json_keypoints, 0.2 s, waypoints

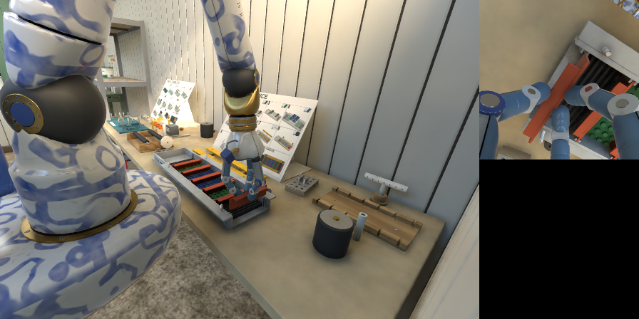R 362 -63 81, 2 -12 -99, 0 99 -12, 15, tips 0 -18 147, 11 8 145, -12 8 145. Base. Camera 60 -398 348, 59 71 -38, 78 -63 4
{"arm": {"points": [360.1, -49.4, 200.4, 362.4, -80.8, 83.3, 362.2, -46.0, 79.2], "thumb": [0.0, -18.3, 146.6], "index": [11.1, 8.4, 145.0], "middle": [-11.6, 8.3, 144.6]}, "base": [0.0, 0.0, 0.000]}

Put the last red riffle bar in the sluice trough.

{"arm": {"points": [361.2, -49.3, 198.2, 363.4, -73.3, 80.2, 363.3, -53.1, 77.8], "thumb": [0.0, -12.7, 144.8], "index": [7.8, 4.4, 143.5], "middle": [-8.7, 5.5, 143.2]}, "base": [0.0, -0.2, 0.000]}
